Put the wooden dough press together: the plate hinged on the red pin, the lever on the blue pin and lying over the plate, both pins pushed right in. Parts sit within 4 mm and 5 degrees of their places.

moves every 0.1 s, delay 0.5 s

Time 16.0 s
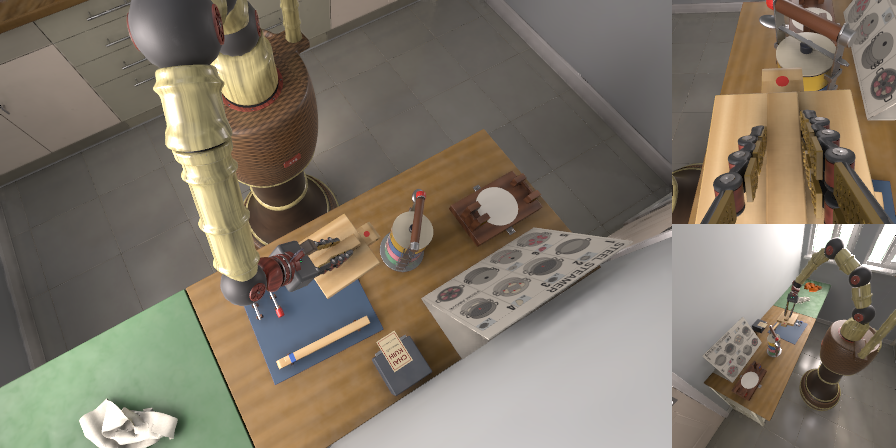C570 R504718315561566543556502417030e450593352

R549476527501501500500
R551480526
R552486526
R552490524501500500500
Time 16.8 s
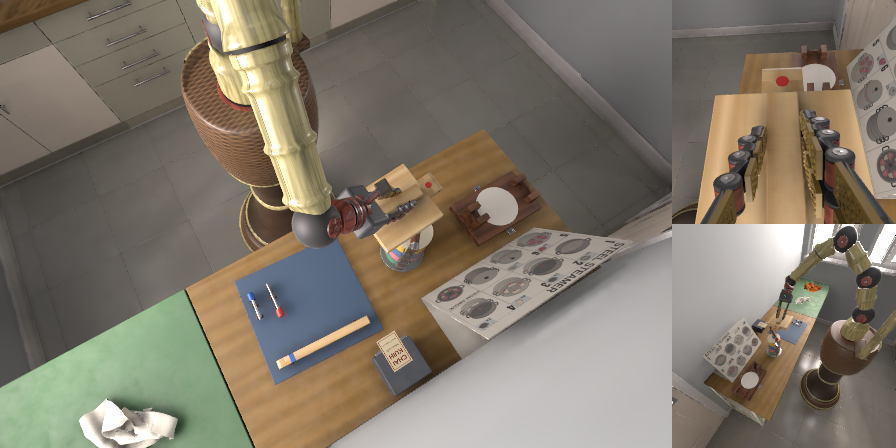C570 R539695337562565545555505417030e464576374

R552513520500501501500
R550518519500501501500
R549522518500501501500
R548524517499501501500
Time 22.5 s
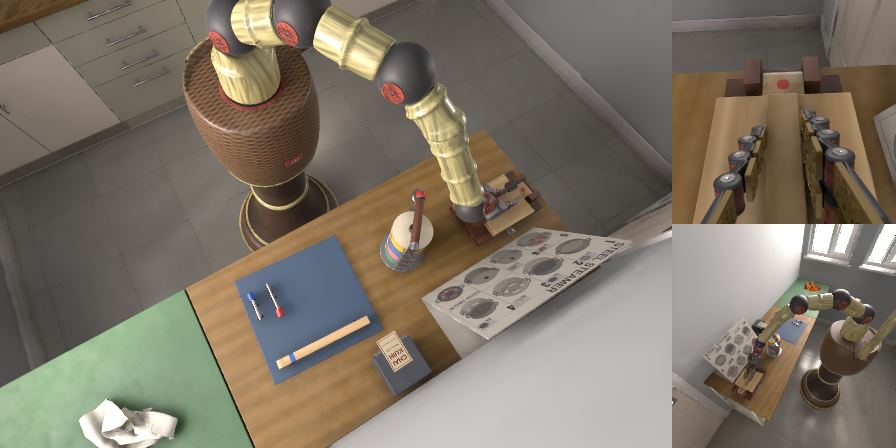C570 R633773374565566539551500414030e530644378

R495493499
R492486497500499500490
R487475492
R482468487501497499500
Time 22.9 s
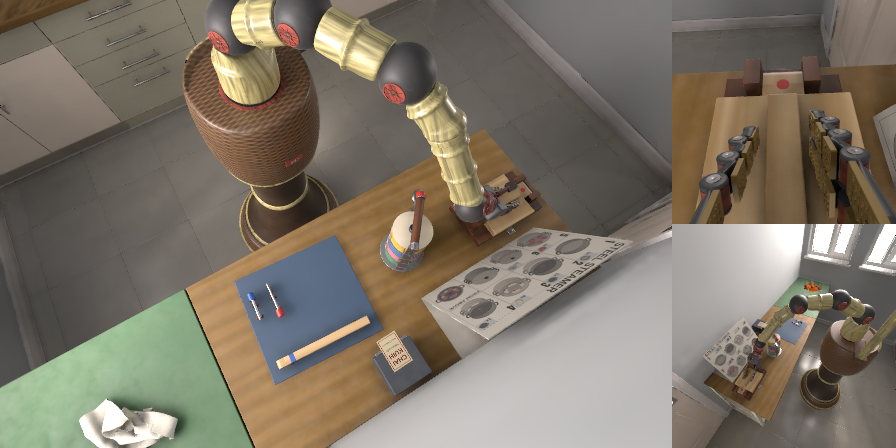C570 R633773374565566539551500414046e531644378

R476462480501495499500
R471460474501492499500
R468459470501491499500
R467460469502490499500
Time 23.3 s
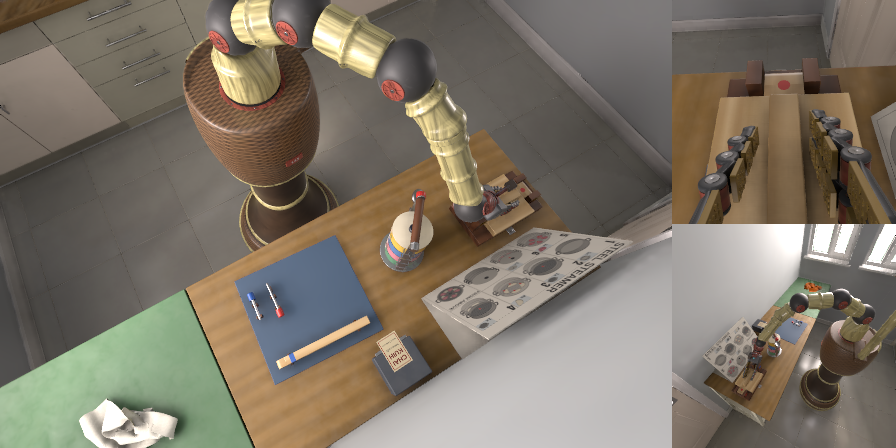C570 R632771373564566539551500414046e530642378

R467460470502490498500
R466460470502490499500
R464461471501490499500
R464461470501490499500
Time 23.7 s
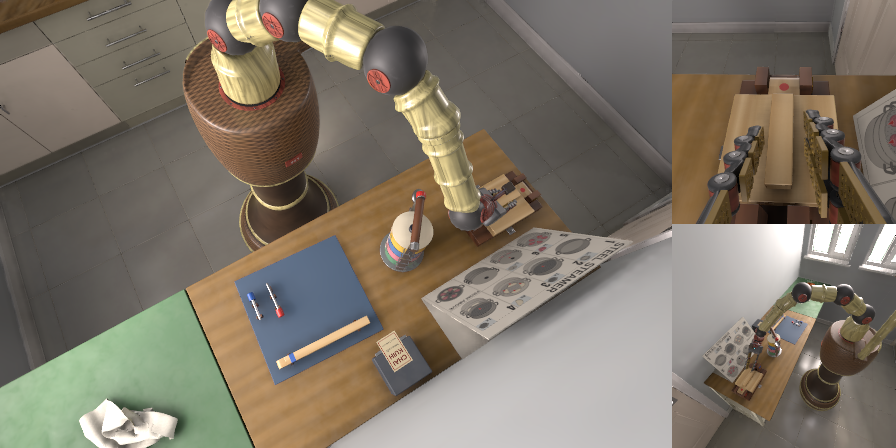C570 R622756364562565544558500418036e523631373

R462463471501490499500
R461464470501490500500
R459467470501489500500
R457469470501489500500
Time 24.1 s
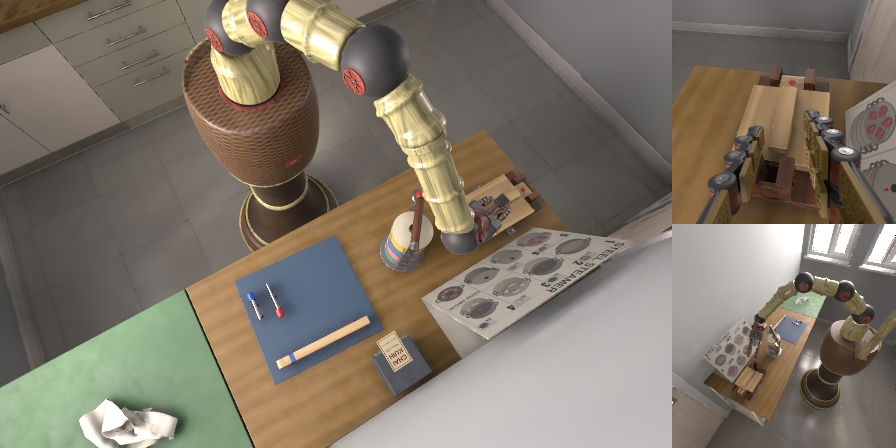C570 R609740351557563553568500426036e514622365

R455472470501489500500
R453475471501488500500
R451479471501488500500
R450483471500488500500
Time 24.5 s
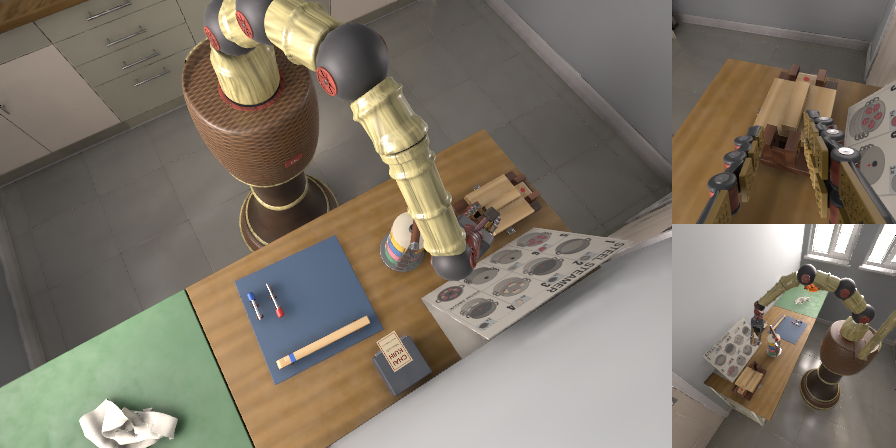C570 R594726339550562561577500436036e505616359

R448488472500487501500
R446493474499487501500
R445499475499487501500
R445503476499487501500
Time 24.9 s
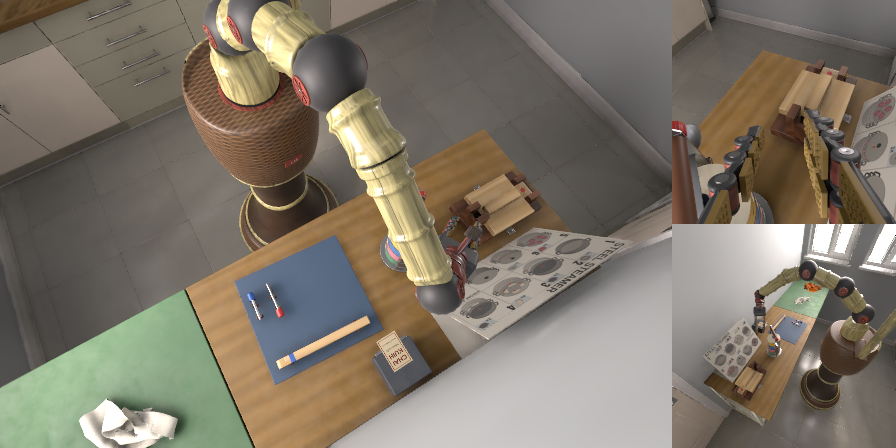C570 R576716327541561568586500449036e496614352

R445510478499486501500
R446514479498486500500
R447518480498486501500
R447522482498487501500
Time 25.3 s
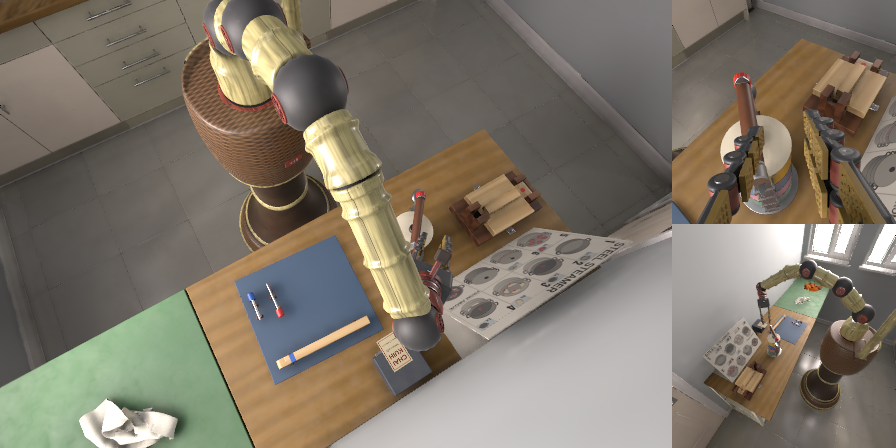C570 R555712315529562573593500464036e489617345

R449526484497487501500
R450528485497487500500
R452530485497487500500
R452532486497488501500
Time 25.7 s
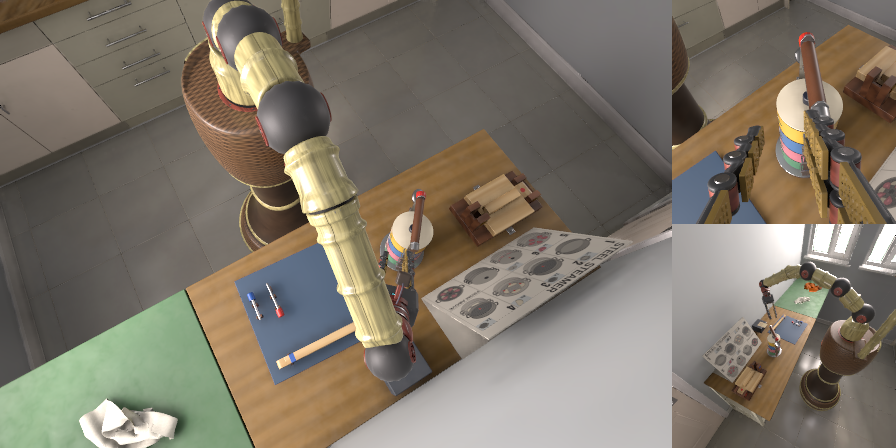C570 R534717306515563576598500481036e483623339

R454534487497488501500
R454536487497488500500
R456537488496488500500
R456538488496488500500
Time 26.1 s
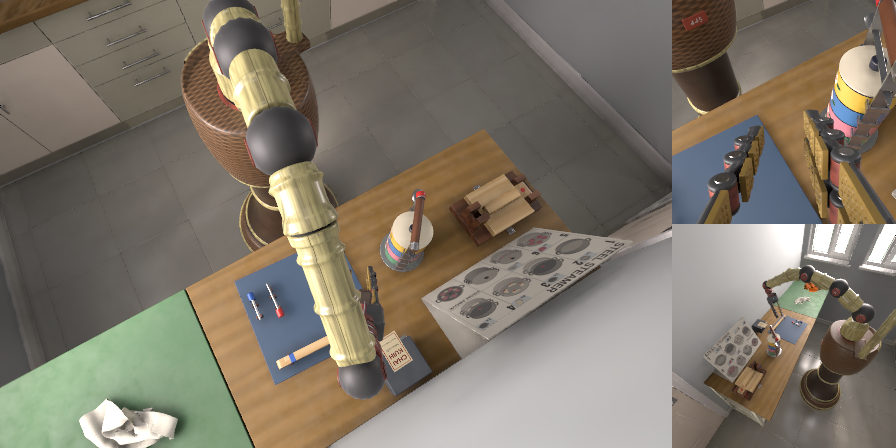C570 R513727298501566575600500498036e478630334

R458538488496487500500
R457539488497487500500
R459538488497488499500
R460537488497489499500
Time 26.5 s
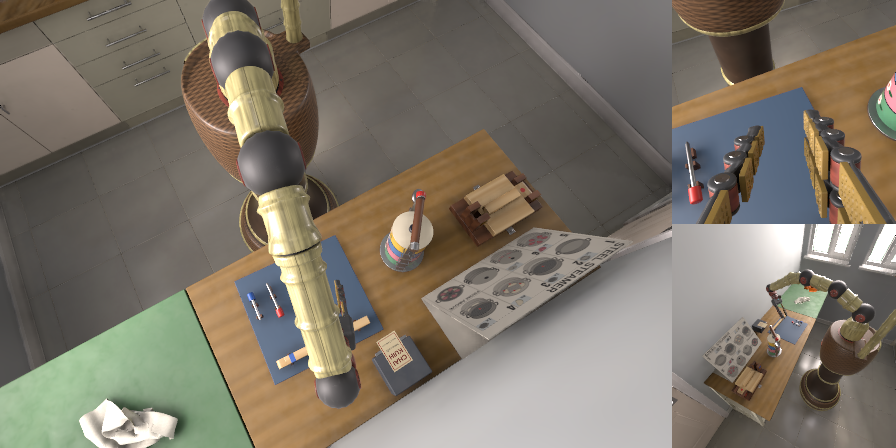C570 R495742292490568572599500514036e473640329

R465534489496489499500
R471528491497490500500
R479519494497493500500
R487512497498496500500
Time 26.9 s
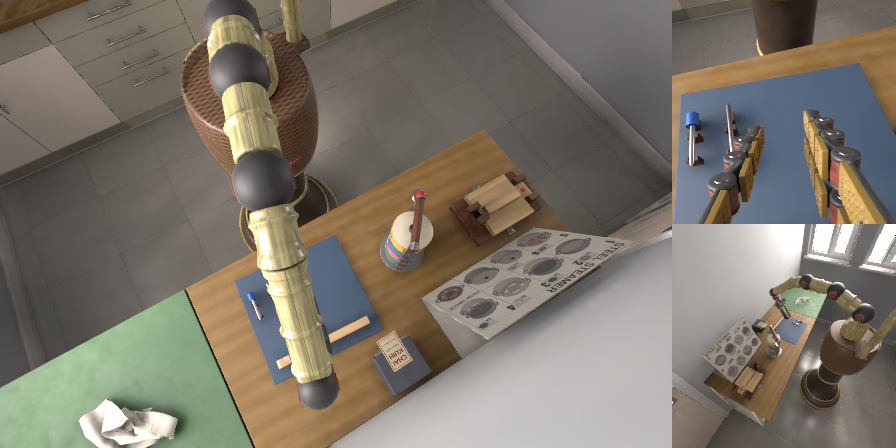C570 R479756287480571568596500529036e468650326

R494505500
hold
R499499501499499500500
hold
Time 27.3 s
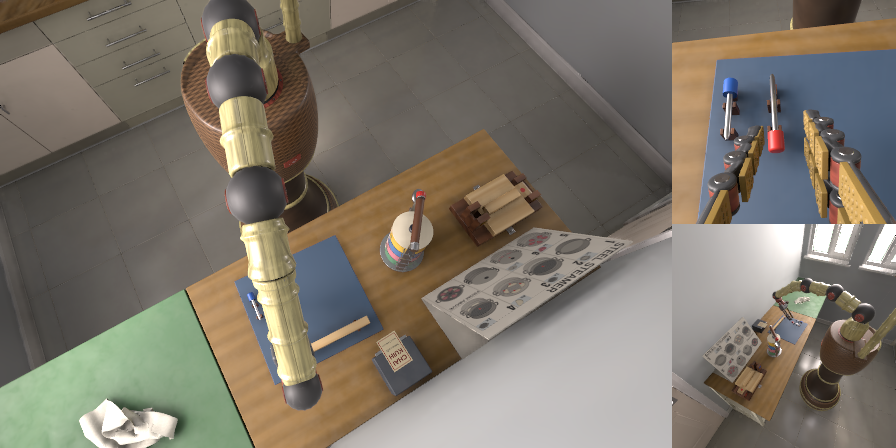C570 R464771281471573562590500543036e463659324

hold
hold
hold
hold
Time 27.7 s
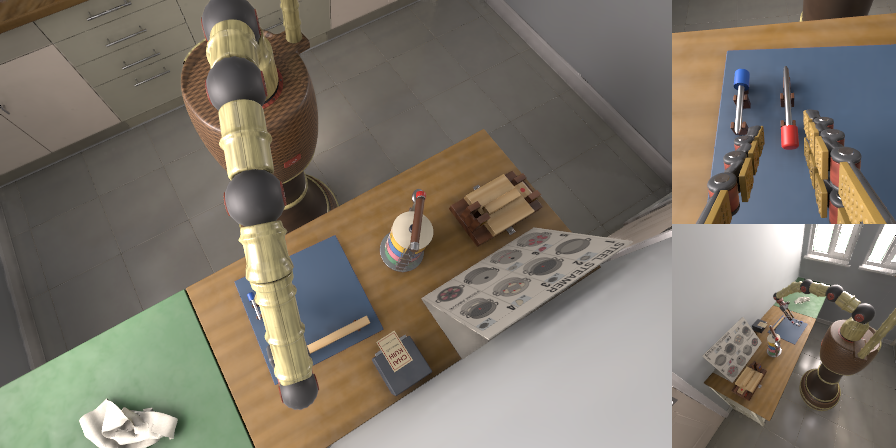C570 R462773280470574560589500545036e462662324

R501498503
R502498504
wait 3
R500502504
R500508507
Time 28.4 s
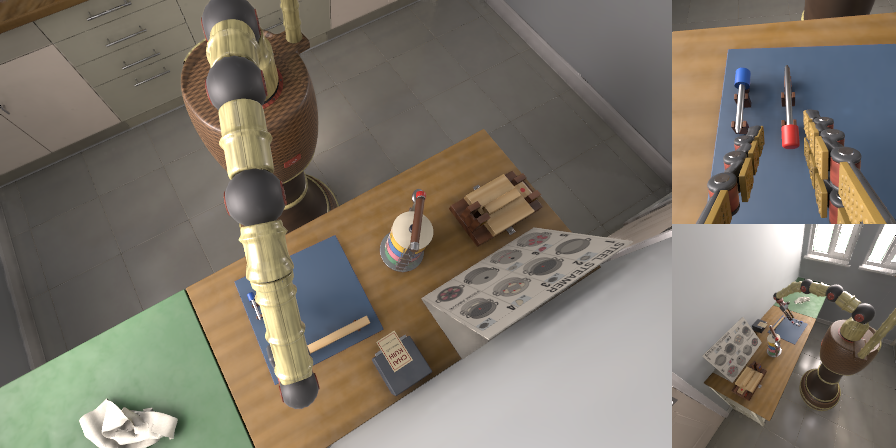C570 R462774280470574559589500546036e462661324

R499513510
R498515510
R498515509
R497513508
R498509506
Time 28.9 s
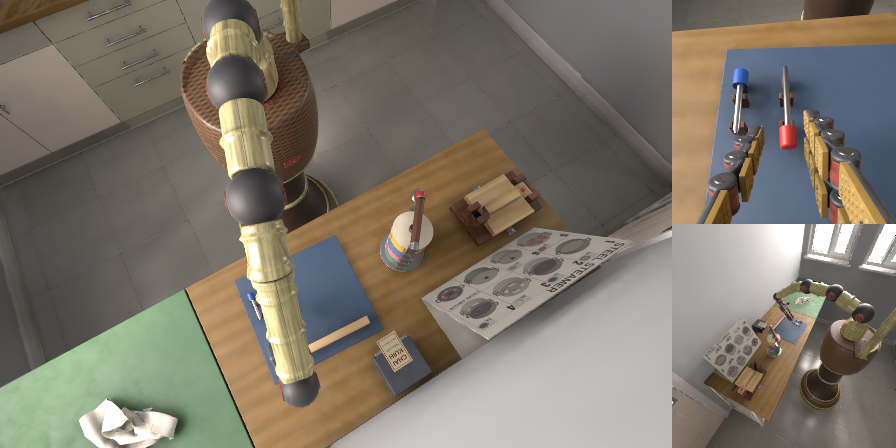C570 R462774281470574559589500546036e463661324

R498505505
R499502504
hold
hold
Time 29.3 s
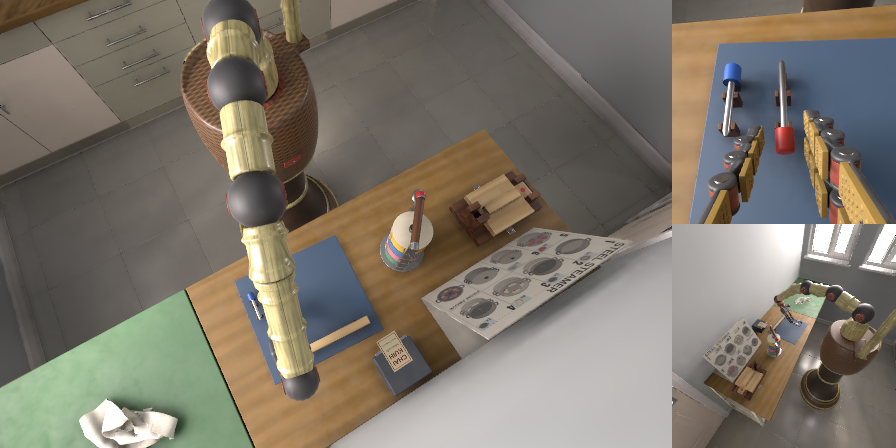C570 R461781284469574560589500546036e463664324

R500497501500500500464
hold
hold
hold
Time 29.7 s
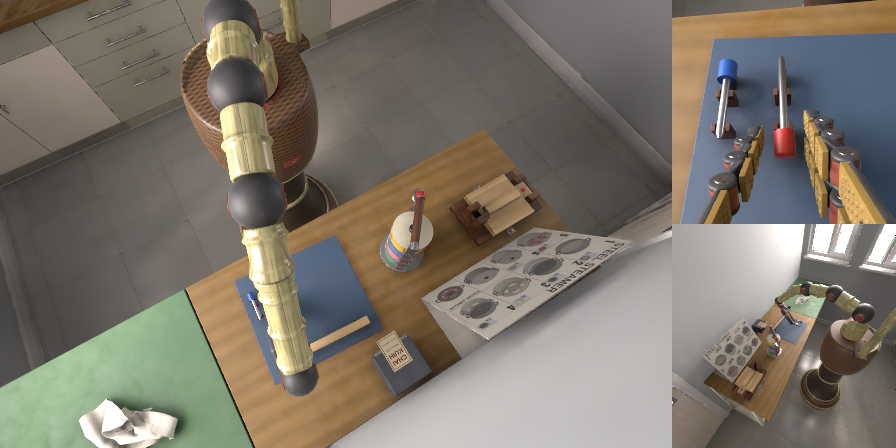C570 R460784285470574560589500546036e462666324

hold
hold
hold
hold
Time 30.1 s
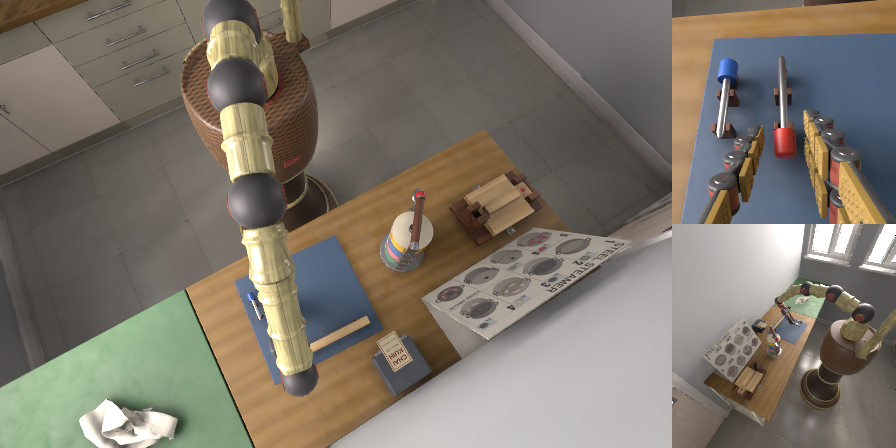C570 R460784285470574560589500546036e462666324

hold
hold
hold
R500494502
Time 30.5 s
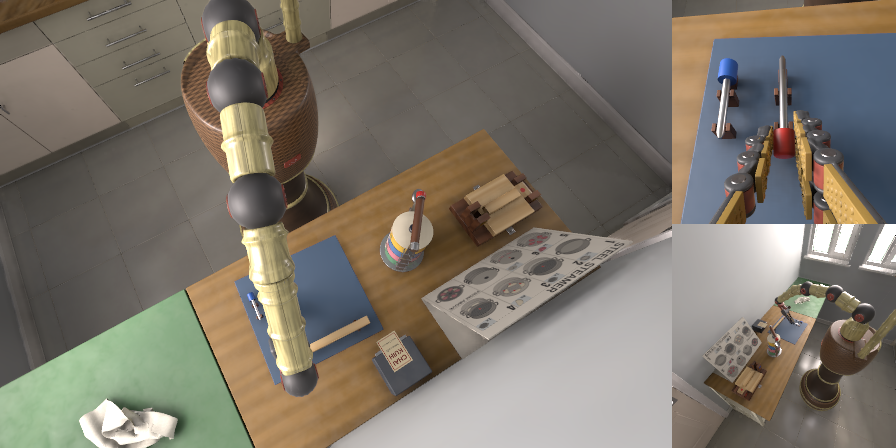C570 R460784285470574560589500546018e462666324

R500489502
R501480502
R501475502
R500477502
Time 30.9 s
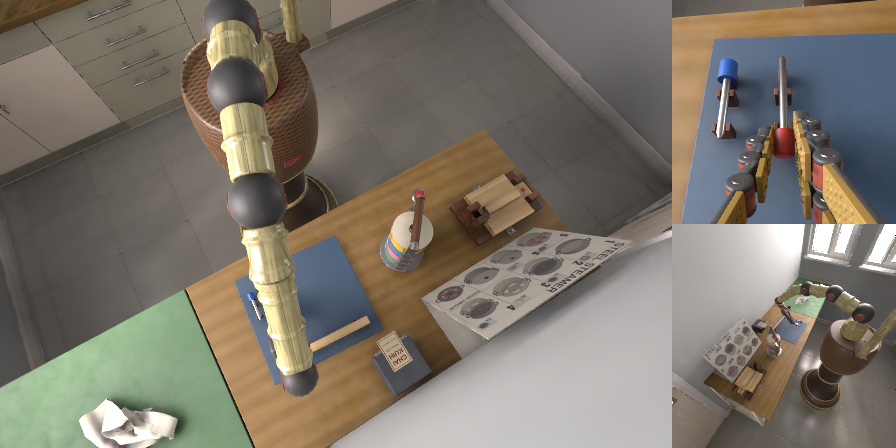C570 R460784285470574560589500546017e462666324

R500484502500500500500
R500491502
hold
hold
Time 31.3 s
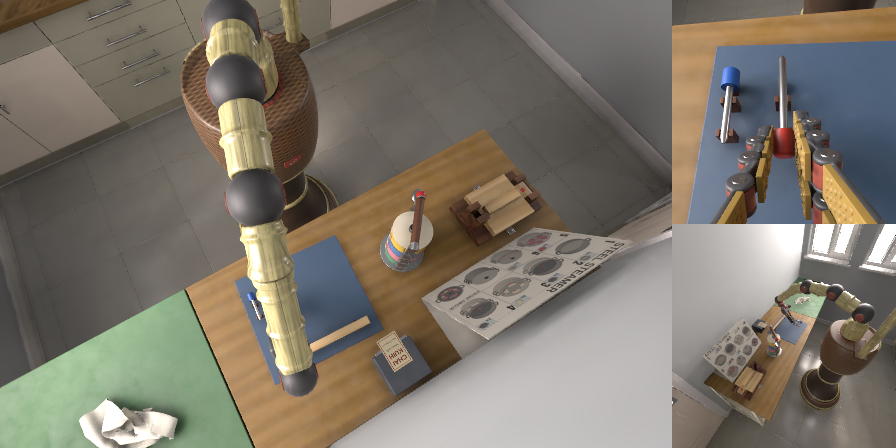C570 R461779285470574559589500546017e462662325

hold
R506496513500504500500
R514493525501507500500
R523490537501511500500
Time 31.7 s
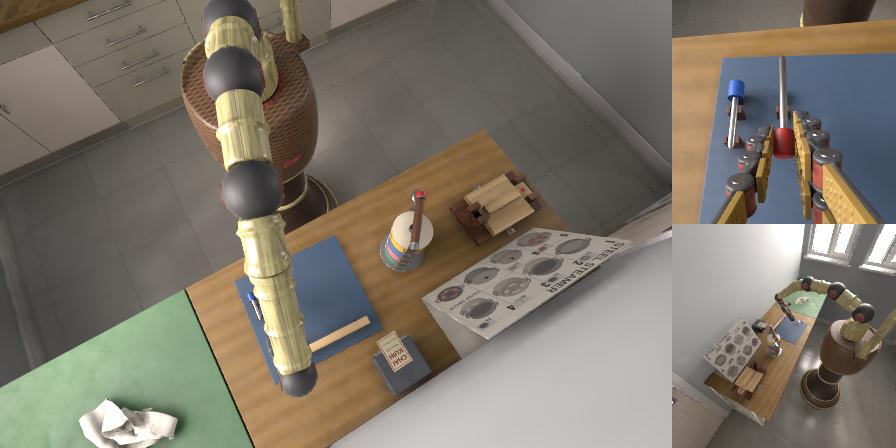C570 R461774285470575559589500546017e462656325

R528488544501514500500
R531488548501516500500
R532487549501516500500
R534487549500516500500
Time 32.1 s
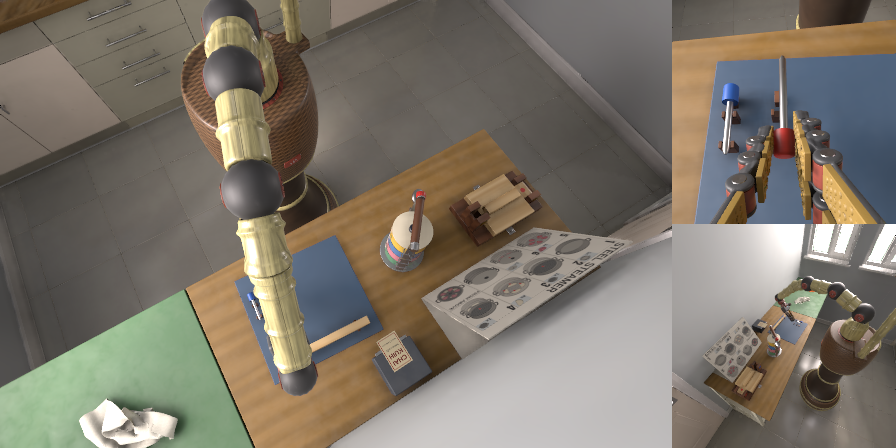C570 R462774288472574561590500543017e462655325

R534487549500517500500
R535487548500517499500
R536487547500517499500
R536487546499518500500
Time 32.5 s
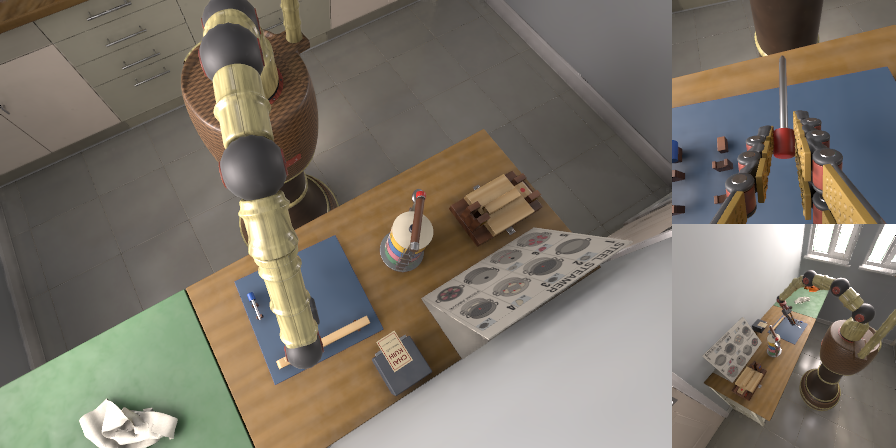C570 R472770303481574565596500528017e465643329

R537488546499518500500
R538488545499518500500
R539488544499518500500
R540488543498518500500
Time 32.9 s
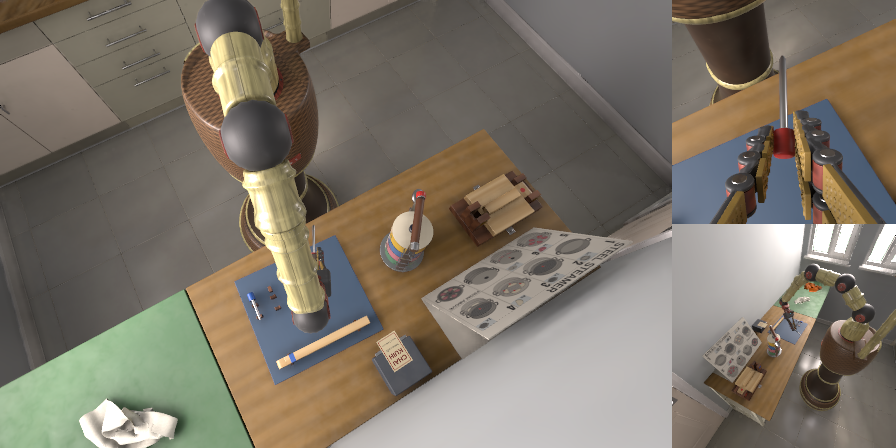C570 R487765325498574567600500503017e468629336

R541488543497518500500
R542489542497518500500
R542489540497519500500
R543490538498519501500
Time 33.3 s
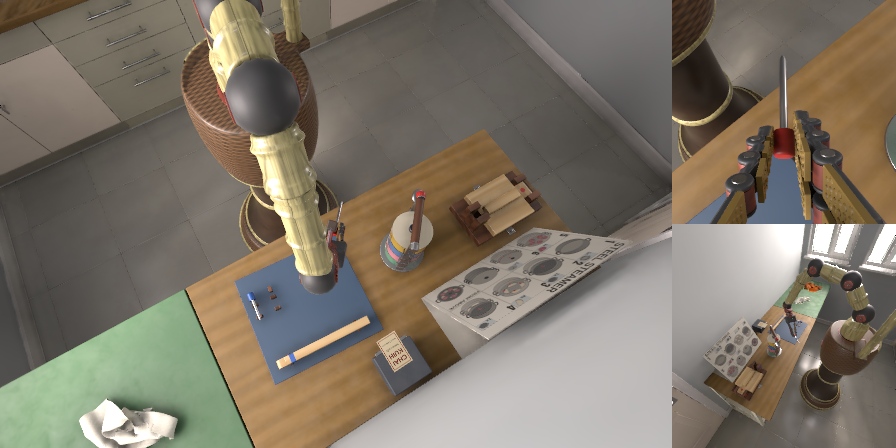C570 R502761343513576564598501479017e472618344

R544491537498519501500
R545492536497520501500
R545492535497520501500
R545493534497520502500
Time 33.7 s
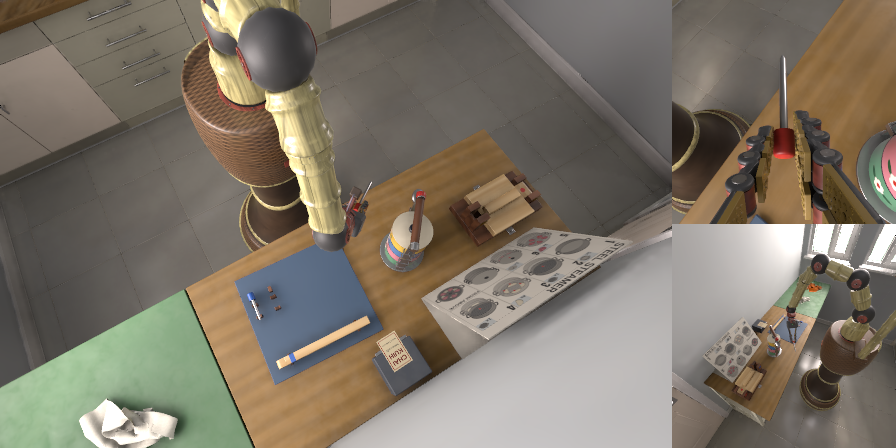C570 R519757360528578556589500455017e478607356

R546494532498520502500
R546495530498521502500
R546496528498521502500
R545498526498520502500
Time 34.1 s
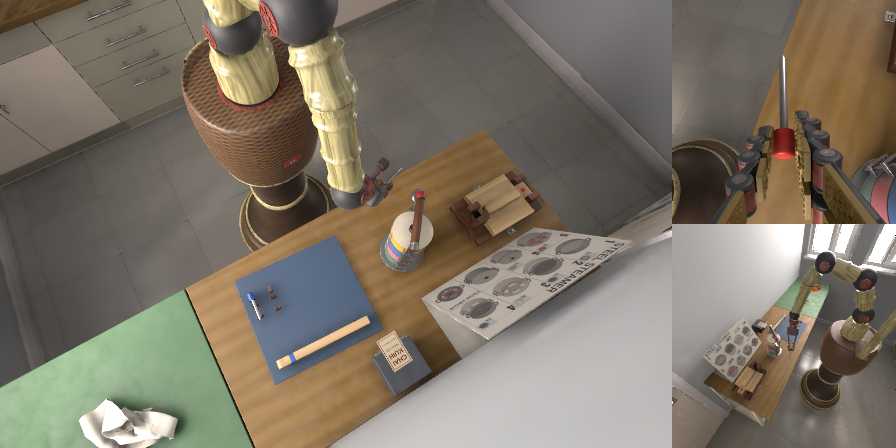C570 R535755374538581545576500436017e486600370

R545499525498520502500
R546499523499520501500
R545500522499520501500
R544502520499520501500e523512530
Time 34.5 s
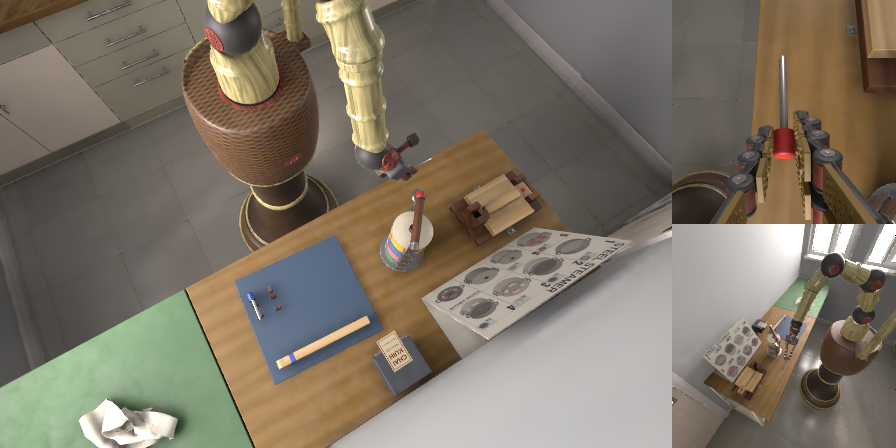C570 R556753389546584529552500415017e495596387

R544503519499521501500
R543505517500521500500
R541506516500520499500
R536506515499519499500
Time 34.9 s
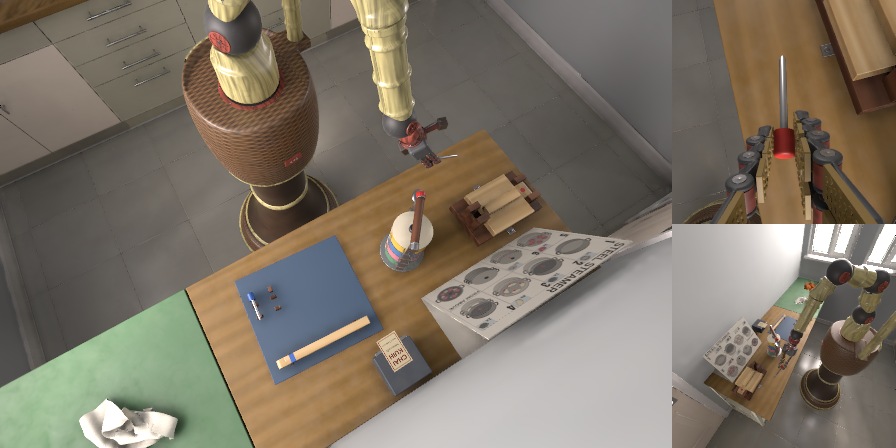C570 R575754399549586514527500404017e502597403

R532506513499517499500
R530506513500517498500
R532508511500519497500e506543517
R534510510499520497500
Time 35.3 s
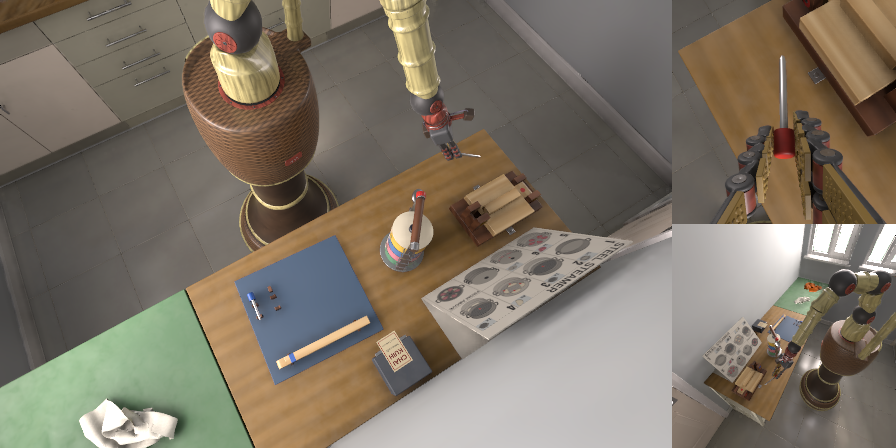C570 R593757407548587499498500400017e508602416

R535513510498520496500
R532513510497520496500e524538517
R529513509497520495500
R527513508496520494500
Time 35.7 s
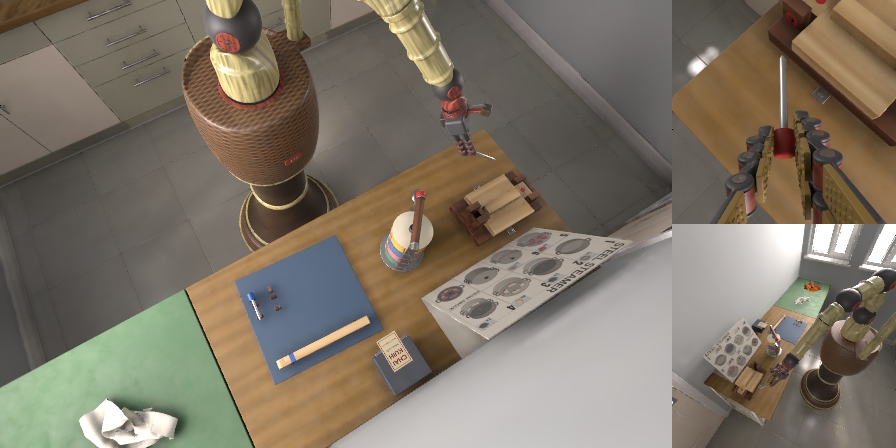C570 R606760413547587487474500404017e501621426

R524516507496519494500
R522516506495518494500
R520515506495518494500
R515515506494517494500e528538517
